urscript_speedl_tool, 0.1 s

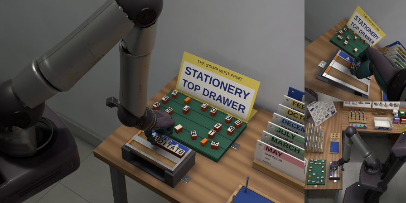R -13 1019 965, 1 100 2, 61 -2 79, 8, tips 15 31 124, 16 62 126, 7 45 63, -10 43 56, -22 41 51. Base. Camera 1087, -2 67 74, 100 3 0

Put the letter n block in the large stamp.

speedl(in_tool([-0.007, 0.005, -0.004, 0.00, 0.00, 0.00]), a=5)
rq_move(255)
set_thumb([0.000, 0.000, 0.000])
set_index([0.000, 0.000, 0.000])
set_middle([0.000, 0.000, 0.000])
set_ring([0.000, 0.000, 0.000])
set_little([0.000, 0.000, 0.000])
set_base([0.000, 0.000, 0.00])
